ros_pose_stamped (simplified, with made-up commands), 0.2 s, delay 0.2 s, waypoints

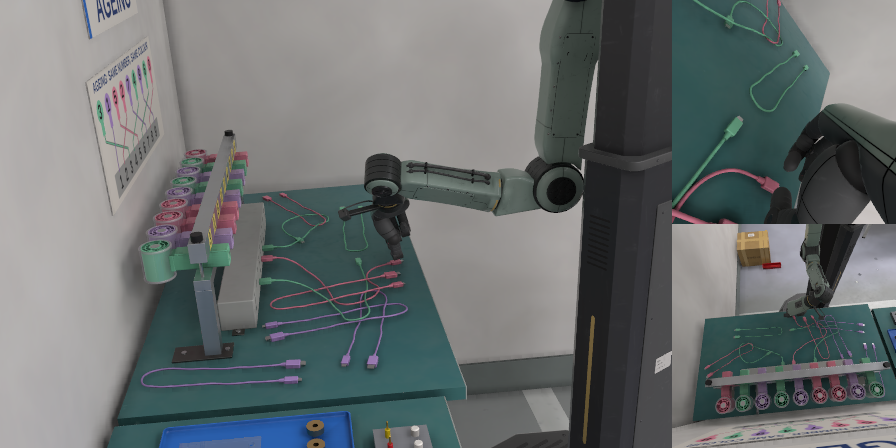R 342 222 25, -12 -22 -97, 89 -46 -1, 11, tips 22 35 129, 23 78 130, 8 52 89, -13 48 79. Base. Camera -868 1088 713, 80 -47 -38, -53 -84 -7
pose: {position: {x: 0.3424, y: 0.2215, z: 0.0250}, orientation: {x: 0.847, y: 0.517, z: -0.108, w: 0.062}}
gripper: {position: 0.0105}
thumb: {thumb_x: 0.0222, thumb_y: 0.0354, thumb_z: 0.1289}
index: {index_x: 0.0233, index_y: 0.0779, index_z: 0.1302}
middle: {middle_x: 0.0083, middle_y: 0.0521, middle_z: 0.0892}
ring: {ring_x: -0.0134, ring_y: 0.0484, ring_z: 0.0792}
base: {forward: 0.0000, left: 0.0000, turn_left: 0.000}

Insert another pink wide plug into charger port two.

pose: {position: {x: 0.3426, y: 0.2213, z: 0.0258}, orientation: {x: 0.847, y: 0.517, z: -0.108, w: 0.062}}
gripper: {position: 0.0110}
thumb: {thumb_x: 0.0220, thumb_y: 0.0352, thumb_z: 0.1282}
index: {index_x: 0.0233, index_y: 0.0777, index_z: 0.1303}
middle: {middle_x: 0.0082, middle_y: 0.0522, middle_z: 0.0890}
ring: {ring_x: -0.0134, ring_y: 0.0484, ring_z: 0.0793}
base: {forward: 0.0409, left: 0.0000, turn_left: 0.000}
